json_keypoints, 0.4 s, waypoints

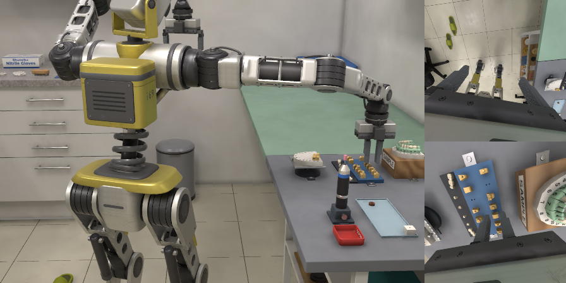R 321 -650 51, 0 0 -100, 33 -94 0, 22. L 404 -2 334, 0 0 -100, 0 -100 0, 110. Base. Camera -1240 -626 612, 90 29 -32, 30 -95 0
{"right": {"points": [321.1, -650.6, 171.3, 314.5, -630.5, 51.3, 328.3, -670.1, 51.2]}, "left": {"points": [403.3, -2.2, 454.3, 403.6, -67.4, 334.4, 403.4, 62.6, 334.2]}, "base": [0.0, 0.0, 0.000]}

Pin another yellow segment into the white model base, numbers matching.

{"right": {"points": [321.0, -650.7, 148.8, 314.1, -630.6, 28.9, 328.0, -670.2, 28.8]}, "left": {"points": [403.4, -2.4, 454.2, 403.6, -67.6, 334.3, 403.5, 62.4, 334.1]}, "base": [-0.1, 0.1, 0.000]}
